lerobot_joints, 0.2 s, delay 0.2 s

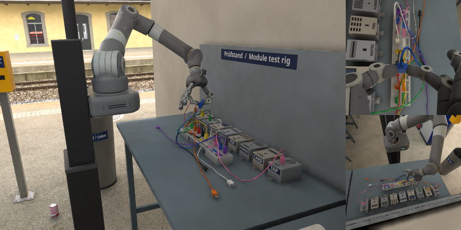R joints -67 55 -59 106 -144 -70 25, 509 55 203, -14 -56 -82, -99 7 12, 14, tips 0 -22 157, 30 94 176, 0 15 160, -30 94 176. Torso joints 908. Base. Camera -128 -1163 554, 36 89 -28, 93 -38 -3
{"j1.pos": -66.8, "j2.pos": 55.3, "j3.pos": -58.8, "j4.pos": 106.4, "j5.pos": -143.7, "j6.pos": -69.6, "j7.pos": 25.0, "grip.pos": 9, "thumb_x.pos": 0.0, "thumb_y.pos": -22.0, "thumb_z.pos": 157.1, "index_x.pos": 30.3, "index_y.pos": 94.4, "index_z.pos": 176.0, "middle_x.pos": 0.0, "middle_y.pos": 15.0, "middle_z.pos": 159.9, "ring_x.pos": -30.3, "ring_y.pos": 94.1, "ring_z.pos": 176.4, "t1.pos": 907.9, "forward.pos": 0.0, "left.pos": 0.0, "turn_left.pos": 0.0}

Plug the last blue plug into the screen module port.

{"j1.pos": -59.4, "j2.pos": 74.5, "j3.pos": -57.1, "j4.pos": 80.6, "j5.pos": -144.2, "j6.pos": -80.8, "j7.pos": 39.5, "grip.pos": 0, "thumb_x.pos": 0.0, "thumb_y.pos": -1.3, "thumb_z.pos": 144.9, "index_x.pos": 30.3, "index_y.pos": 94.2, "index_z.pos": 175.9, "middle_x.pos": 0.0, "middle_y.pos": -18.1, "middle_z.pos": 135.6, "ring_x.pos": -30.3, "ring_y.pos": 94.9, "ring_z.pos": 176.3, "t1.pos": 907.5, "forward.pos": -0.2, "left.pos": 0.0, "turn_left.pos": 0.0}
